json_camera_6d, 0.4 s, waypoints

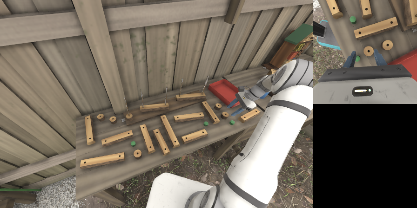R 459 38 807, -42 62 66, -4 -74 67, 54. Base. Head 16 48. Camera 713, 0 -67 -74
{"arm": {"position": [0.459, 0.038, 0.807], "rotation": [-0.907, -0.255, -0.334, -0.038, -0.742, 0.670], "gripper": 0.054}, "base": [0.000, 0.000, 0.000], "head": [0.276, 0.838]}

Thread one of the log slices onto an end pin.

{"arm": {"position": [0.456, 0.032, 0.823], "rotation": [-0.906, -0.261, -0.332, -0.028, -0.748, 0.664], "gripper": 0.054}, "base": [0.000, 0.000, 0.000], "head": [0.274, 0.838]}
